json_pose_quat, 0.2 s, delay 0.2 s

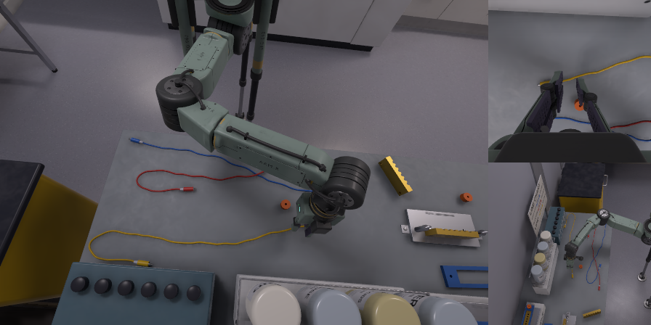R 813 118 77, 13 -5 -99, -19 -98 2, 23. Base. Camera 887 -87 697, -39 12 -91, 14 99 7
{"arm": {"position": [0.813, 0.118, 0.077], "rotation": [0.018, 0.993, -0.094, 0.068], "gripper": 0.023}, "base": [0.000, 0.000, 0.000]}

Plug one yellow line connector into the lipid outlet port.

{"arm": {"position": [0.819, 0.133, 0.080], "rotation": [-0.065, 0.986, 0.142, 0.049]}}
